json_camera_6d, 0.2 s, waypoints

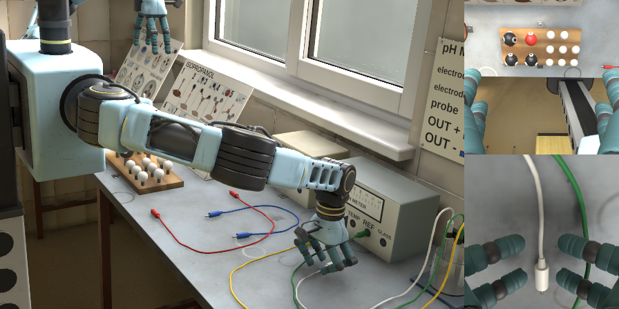R 195 251 1221, -6 93 35, -60 -31 74, 25, tips 19 -21 109, 19 21 109, -19 21 109, -19 -21 109. L -221 -301 1551, -6 93 36, 52 33 -79, 112, tips 19 66 131, 19 -66 131, -19 -66 131, -19 66 131. Base. Camera 663, 5 -93 -36
{"right": {"position": [0.195, 0.251, 1.221], "rotation": [-0.797, 0.171, -0.579, -0.601, -0.313, 0.735], "gripper": 0.025, "thumb": [0.019, -0.021, 0.109], "index": [0.019, 0.021, 0.109], "middle": [-0.019, 0.021, 0.109], "ring": [-0.019, -0.021, 0.109]}, "left": {"position": [-0.221, -0.301, 1.551], "rotation": [0.854, -0.141, 0.501, 0.517, 0.333, -0.788], "gripper": 0.112, "thumb": [0.019, 0.066, 0.131], "index": [0.019, -0.066, 0.131], "middle": [-0.019, -0.066, 0.131], "ring": [-0.019, 0.066, 0.131]}, "base": [0.000, 0.000, 0.000]}

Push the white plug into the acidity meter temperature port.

{"right": {"position": [0.196, 0.264, 1.226], "rotation": [-0.799, 0.174, -0.575, -0.599, -0.316, 0.736], "gripper": 0.025, "thumb": [0.019, -0.020, 0.110], "index": [0.019, 0.021, 0.109], "middle": [-0.019, 0.021, 0.109], "ring": [-0.019, -0.021, 0.109]}, "left": {"position": [-0.221, -0.301, 1.551], "rotation": [0.854, -0.142, 0.500, 0.517, 0.333, -0.788], "gripper": 0.112, "thumb": [0.019, 0.066, 0.131], "index": [0.019, -0.066, 0.131], "middle": [-0.019, -0.066, 0.131], "ring": [-0.019, 0.066, 0.131]}, "base": [0.000, 0.000, 0.000]}
